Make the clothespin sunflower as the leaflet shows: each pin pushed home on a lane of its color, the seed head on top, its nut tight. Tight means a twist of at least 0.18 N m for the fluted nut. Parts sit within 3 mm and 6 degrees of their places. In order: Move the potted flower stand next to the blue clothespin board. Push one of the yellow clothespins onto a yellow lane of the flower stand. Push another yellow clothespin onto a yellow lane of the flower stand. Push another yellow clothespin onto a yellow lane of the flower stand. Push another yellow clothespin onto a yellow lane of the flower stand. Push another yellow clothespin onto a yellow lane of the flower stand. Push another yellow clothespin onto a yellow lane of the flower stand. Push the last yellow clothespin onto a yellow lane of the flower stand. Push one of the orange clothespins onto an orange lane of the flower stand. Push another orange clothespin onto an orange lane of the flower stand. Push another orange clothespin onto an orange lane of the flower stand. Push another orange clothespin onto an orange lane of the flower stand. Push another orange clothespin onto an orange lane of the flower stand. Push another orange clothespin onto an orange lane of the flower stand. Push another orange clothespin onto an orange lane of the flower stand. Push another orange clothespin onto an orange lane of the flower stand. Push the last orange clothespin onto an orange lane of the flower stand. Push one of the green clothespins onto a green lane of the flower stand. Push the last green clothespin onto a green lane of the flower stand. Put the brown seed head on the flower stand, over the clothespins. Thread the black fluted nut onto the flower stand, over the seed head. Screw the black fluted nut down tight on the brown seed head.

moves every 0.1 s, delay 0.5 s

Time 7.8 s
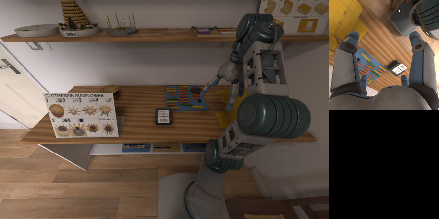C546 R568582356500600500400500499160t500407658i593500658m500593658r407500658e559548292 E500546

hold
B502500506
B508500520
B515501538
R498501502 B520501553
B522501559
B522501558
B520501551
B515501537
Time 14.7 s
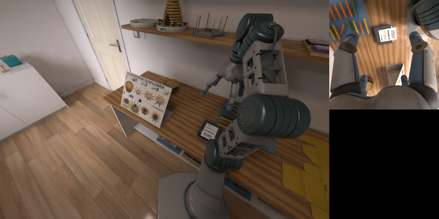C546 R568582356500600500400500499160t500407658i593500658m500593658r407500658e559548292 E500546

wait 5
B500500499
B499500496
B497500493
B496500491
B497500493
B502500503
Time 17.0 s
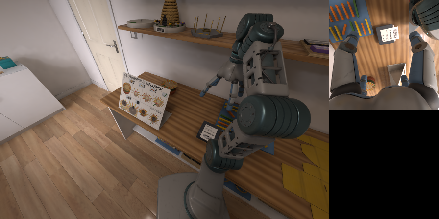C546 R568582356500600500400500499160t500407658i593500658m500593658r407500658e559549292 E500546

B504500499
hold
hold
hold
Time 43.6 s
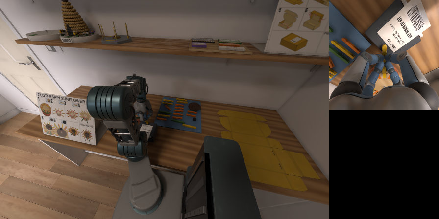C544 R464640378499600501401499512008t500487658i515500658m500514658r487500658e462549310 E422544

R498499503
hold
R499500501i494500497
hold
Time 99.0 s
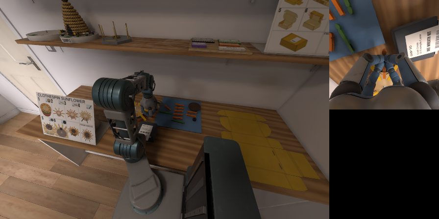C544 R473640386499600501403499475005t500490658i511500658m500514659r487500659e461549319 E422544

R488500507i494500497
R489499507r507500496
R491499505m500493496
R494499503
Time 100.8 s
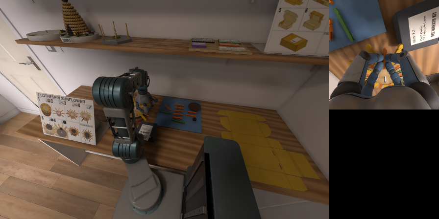C544 R466636392498600502404498474021t500479657i520500657m500520657r480500657e461550323 E422544

R561520505500489499500
R559521505500489499500
R552519504500491498500
R542517503500494499500
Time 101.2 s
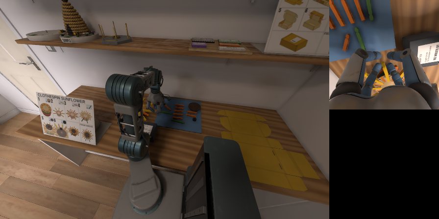C544 R487638394498600501407499463028t500476658i524500658m500523657r476500657e469550327 E422544

R526517502
R512517501
R503511501501500499500
hold
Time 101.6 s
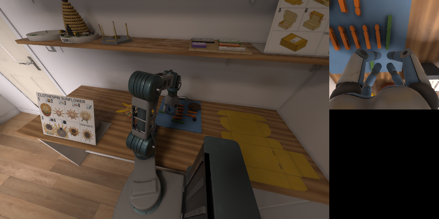C544 R514646396499600500415499448028t500476658i524500658m500523657r476500657e484553337 E422544

hold
hold
R499507500t500506500i495500500m500496500r504500500
R500513499500500499500
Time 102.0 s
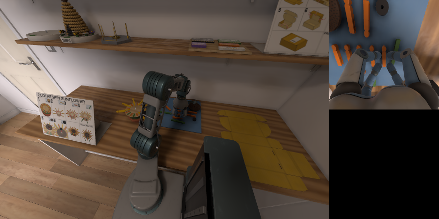C544 R527653397499600499418499443028t500476658i524500658m500523657r476500657e493556342 E422544

R500511499t500506499i495500500m500496500r504500500
R500505500t500506499i495500500m500495500r504500500
R500502500500500500500t500506500i495500500r504500500
Ri495500500m500495500r504500500
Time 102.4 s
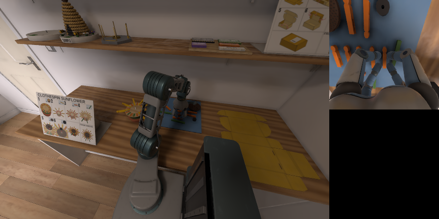C544 R527654397500600500418500443028t500476658i524500658m500523657r476500657e493556343 E422544

Rt500505500i495500500m500495500r504500500
Rt500506500i494500500m500495500r504500500
Rt500506500i500500499m500495500r504500500
Rt500506499i501500499m500500499r505500500
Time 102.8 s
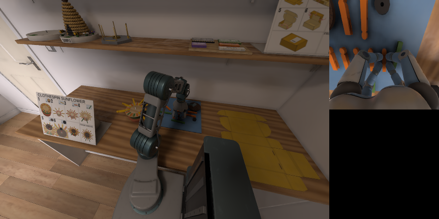C544 R527658397501600500418500443017t500483657i518500658m500519657r481500657e494557344 E422544

Rt500502499m500500499r505500500
Rr506500500
Rt500507496i493500497m500491496r507500496
Rt500512494i486500493m500484493r513500492
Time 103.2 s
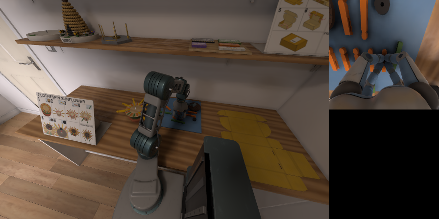C544 R527659397500600500418500443006t500489658i514500658m500514658r485500657e494557344 E422544

Rt500516492i480500490m500479489r519500488
Ri481500490r519500488
R500499500m500479488
R499490500t500516491
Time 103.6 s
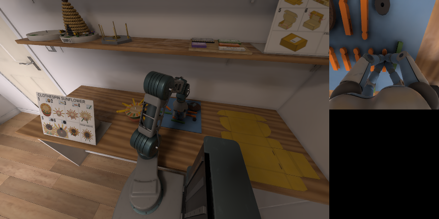C544 R527658397501600500418501443005t500490659i515500657m500515658r487500659e494557344 E422544

R495479499500501500500
R481468495500506500500
R466463491500512500500
R453464487500522500500
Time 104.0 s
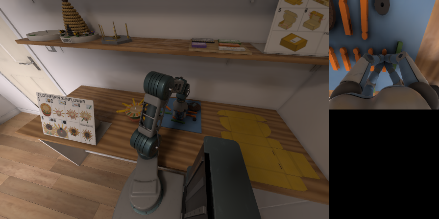C544 R527658397501600500418501443005t500490659i513500657m500514658r487500658e494557344 E422544

R445470485500532500500
R440477484499536501500
R438483483499537501500
R438488482499538501500
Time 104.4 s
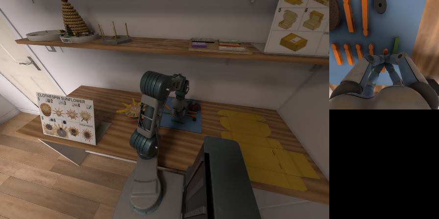C544 R523650396501600500416501446003t500492658i511500656m500514658r488500658e489554340 E422544

R437492482500538501500t500513492
R437495483500537501500
R436496483500536501500
R436496483500537501500
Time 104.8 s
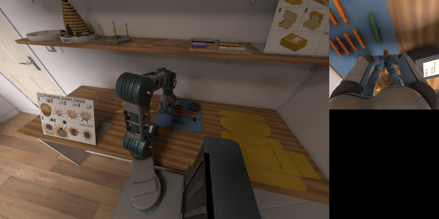C544 R498636389501600501400501491003t500492658i511500656m500514658r488500658e469550324 E422544

R437497482499536501500
R439498483499534501500
R442500484500529501500
R453508487500519501500
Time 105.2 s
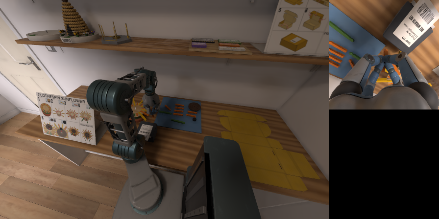C544 R474633383501600501408500540003t500492658i511500656m500514658r488500658e458549314 E422544

R466516491500510501500
R481520496
R492519498
R499511499
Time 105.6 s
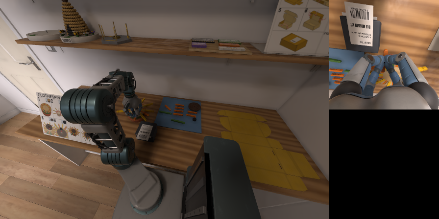C544 R447632375501600501441500581003t500492658i511500656m500514658r488500658e448549305 E422544

R500504500
R500500500
hold
R501498500
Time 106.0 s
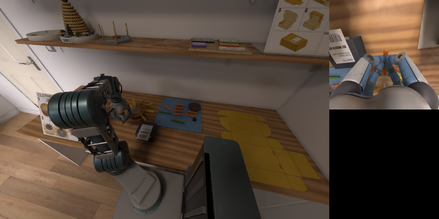C544 R432637371501600501457500590003t500492658i511500656m500514658r488500658e444549304 E422544

R501489500
R503478501
R513475504500497500500
R527478507500492500500
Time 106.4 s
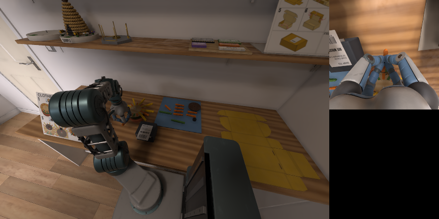C544 R431640371500600501457499590003t500492658i511500656m500514658r488500658e443549304 E422544

R544488512500483500500
R556496516500473499500
R562501517499466499500
R564502517499464499500
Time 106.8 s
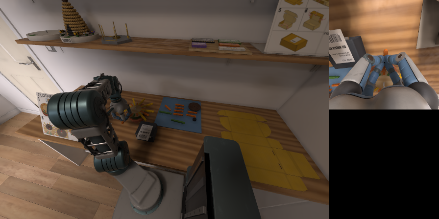C544 R432634371500600501456499590003t500492658i511500656m500514658r488500658e444549303 E422544

R564503517500463499500e520501524
R563504517500462500500
R562505517500463499500
R564507518501463499500
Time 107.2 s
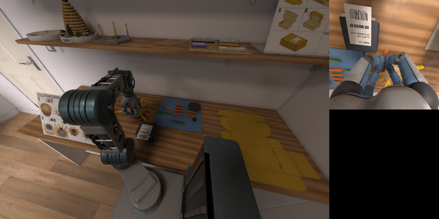C544 R452630377500600501431499573003t500492658i511500656m500514658r488500658e449549305 E422544

R562510517501463499500
R561514517500463500500
R559521516500464500500
R556527516501466499500
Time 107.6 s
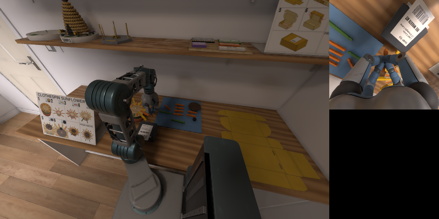C544 R480631384499600500403499525003t500492658i511500656m500514658r488500658e459549315 E422544

R547532513501476499500
R537533510501487499500
R522529507501494499500
R510522503
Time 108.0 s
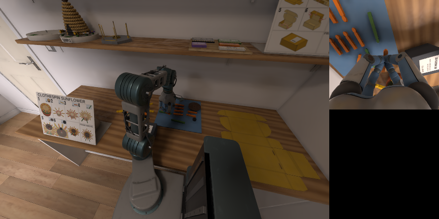C544 R507636391499600499404499471003t500492658i511500656m500514658r488500658e474550328 E422544

R502512501
R500504500
hold
hold
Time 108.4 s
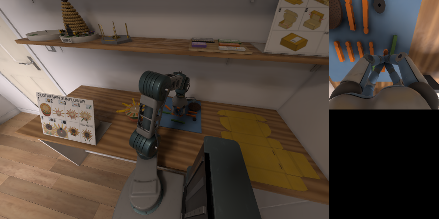C544 R526649396499600499417499444003t500492658i511500656m500514658r488500658e490554340 E422544

hold
R500502500
R500504500
R500505500
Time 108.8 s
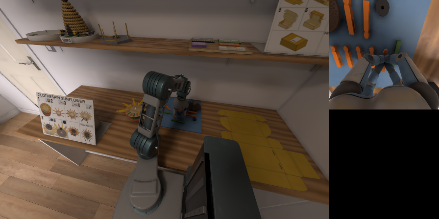C544 R527654397500600500418500443003t500492658i511500656m500514658r488500658e493556343 E422544

R500505500
R500505500
R500504500
R499504500
R499504499
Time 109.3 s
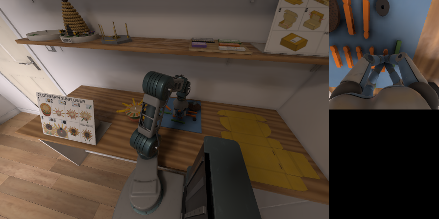C544 R527655397500600500418500443003t500492658i511500656m500514658r488500658e493556343 E422544

R500503499
hold
hold
R500500500t500511493i487500492m500481489r516500490
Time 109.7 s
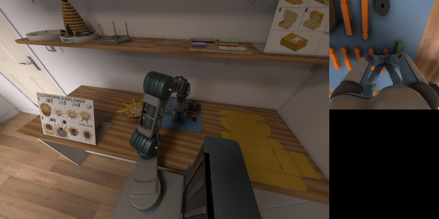C544 R527657397500600500418500443003t500492658i511500656m500514658r488500658e493557344 E422544

R500499500t500502497i496500497m500491494r507500495
R501497500t500491499i506500500m500502498r496500499
R501494500t500488500i510500501m500506499r492500500
R500493500m500508500r492500500
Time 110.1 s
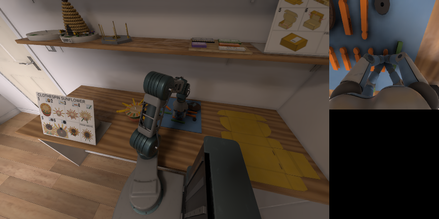C544 R527658397500600500418500443003t500492658i510500656m500514658r487500658e494557344 E422544

R499493500m500506501
R499495500r498500500
R500496500
hold
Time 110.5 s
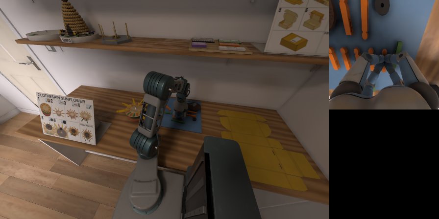C544 R527657397500600500418500443007t500488657i513500656m500514657r486500657e493557344 E422544

hold
R500500500
hold
R500501500
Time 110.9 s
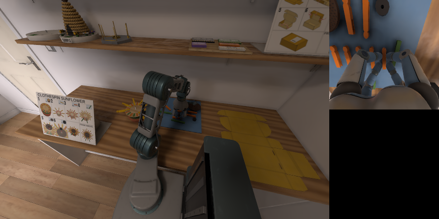C544 R527655397500600500418500443022t500480657i521500657m500521657r479500657e493556343 E422544

R499505501
R498510501500499500500
R498510501
R499507500
hold
R500501500
hold
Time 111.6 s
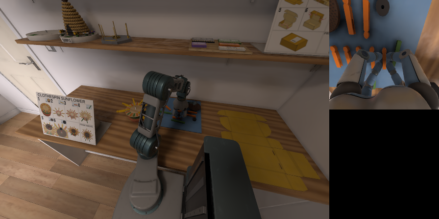C544 R527655397500600500418500443022t500480658i521500657m500521657r479500657e493556343 E422544

hold
Rt500505500i496500500m500495500r504500500
hold
Rt500505500i496500500m500495500r504500500
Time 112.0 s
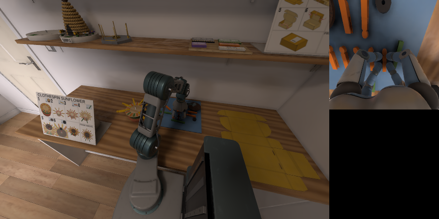C544 R526658397500600500418500442022t500480658i521500657m500521657r479500657e493557344 E422544

Rt500505500i495500500m500495500r504500500
Rt500505500m500495500r504500500
Rt500505500i495500500m500495500r504500500
Rt500505500i495500500m500494500r504500500
Rt500506499i495500500m500499499r502500500
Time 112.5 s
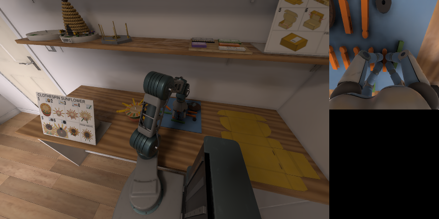C544 R526658397500600500418500442014t500484658i518500657m500517658r482500657e493557344 E422544

Rt500502499i495500500m500499499r499500500
Rt500503498i498500499m500496498r502500499
Rt500507496i491500495m500489495r508500496
Rt500512494i485500491m500483491r515500492
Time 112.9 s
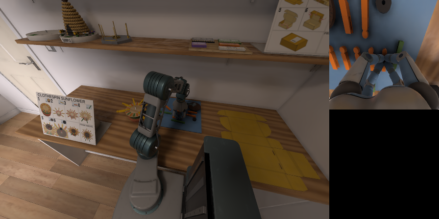C544 R526658397500600500418500442005t500489658i513500657m500513658r486500657e493557344 E422544

Rt500515492i480500488m500478488r520500489
hold
hold
hold
R499491499
